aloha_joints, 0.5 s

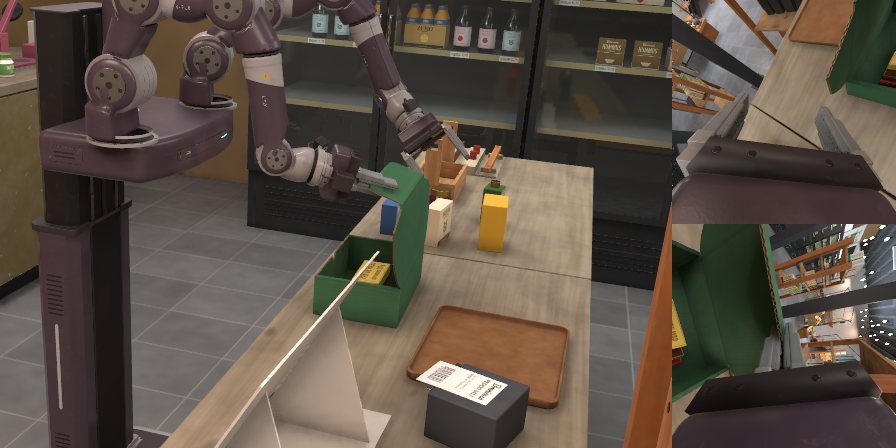R joints -7 17 61 92 -19 -66 100, 544 -64 1071, 88 41 -26, 28 0 96, 7. L joints 21 46 12 96 107 43 -20, 604 239 1045, 69 -44 -58, -72 -30 -63, 94. Torso joints 817. Base. Camera 846 -1540 1510, -25 91 -32, 96 28 6
[0.360, 0.804, 0.213, 1.677, 1.863, 0.747, -0.347, 1.00, -0.114, 0.301, 1.060, 1.610, -0.340, -1.148, 1.748, 0.08, 0.817, 0.000, 0.000, 0.000]

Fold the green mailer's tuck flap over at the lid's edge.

[0.360, 0.804, 0.214, 1.678, 1.864, 0.747, -0.348, 1.00, -0.113, 0.711, 1.209, 1.187, -0.312, -1.744, 1.490, 0.07, 0.817, 0.000, 0.000, -0.001]
